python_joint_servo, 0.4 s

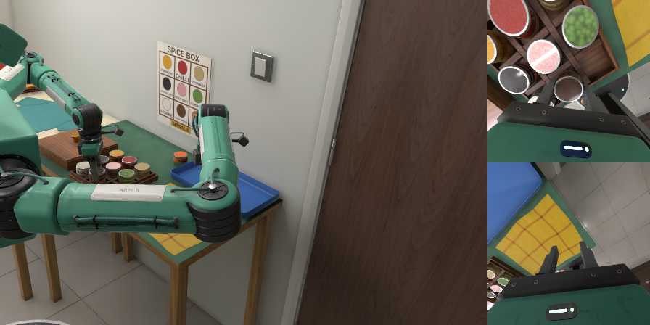R joints 98 44 -88 104 -82 97 -103, 567 -200 178, -1 0 -100, -27 -96 1, 44. L joints 99 59 -108 139 81 -76 51, 393 221 53, 7 -5 -100, -49 -87 1, 53. Torso joints 540. Camera -32 -1078 814, 56 69 -46, 80 -59 10
right.servo_j([1.715, 0.764, -1.529, 1.823, -1.434, 1.686, -1.796])
right.gripper.move(0.044)
left.servo_j([1.730, 1.038, -1.886, 2.428, 1.422, -1.334, 0.892])
left.gripper.move(0.053)
torso.move(0.540)

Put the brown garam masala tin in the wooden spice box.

left.servo_j([1.717, 1.039, -1.892, 2.428, 1.403, -1.328, 0.893])
left.gripper.move(0.043)
